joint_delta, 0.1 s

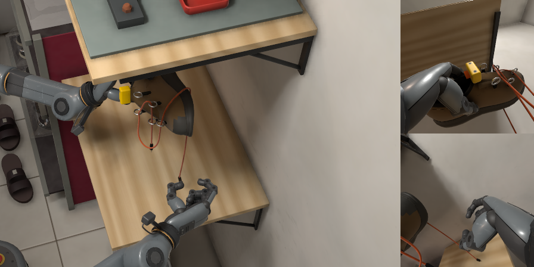R joints 22 74 -40 96 19 16 139, 662 -263 254, 30 95 -12, 95 -30 -2, 16, tips 17 24 108, 26 69 109, 6 44 75, -13 40 67. L joints 32 23 -39 93 -102 -36 143, 632 -45 363, 89 -46 0, -9 -18 -98, 58, tips 17 -9 124, 27 -81 125, 6 -86 125, -16 -88 121. Torso joints 653. Camera 324 -1005 1558, 25 53 -81, 93 -36 5

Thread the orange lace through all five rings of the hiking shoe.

R556452453449479509507501t500500500i500501500m500500500r500499500 L506484513513518501489485t506449484i500528494m500515498r494506500
